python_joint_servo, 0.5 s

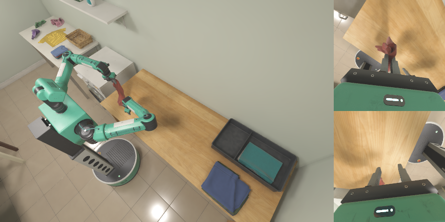R joints 94 41 -113 124 -98 60 -27, 446 -107 159, 0 21 -98, -94 -35 -7, 49. L joints 103 41 -93 118 94 -86 110, 518 129 344, 15 -5 -99, 53 -84 12, 8. Torso joints 712. Base. Camera 143 -981 1415, 35 41 -84, 66 -75 -8
right.servo_j([1.632, 0.710, -1.967, 2.159, -1.714, 1.042, -0.473])
right.gripper.move(0.049)
left.servo_j([1.800, 0.710, -1.616, 2.054, 1.634, -1.499, 1.921])
left.gripper.move(0.008)
torso.move(0.712)
base.move(0.000, 0.000, 0.000)

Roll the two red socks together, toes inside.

left.servo_j([1.839, 0.675, -1.585, 2.039, 1.652, -1.522, 2.042])
left.gripper.move(0.007)
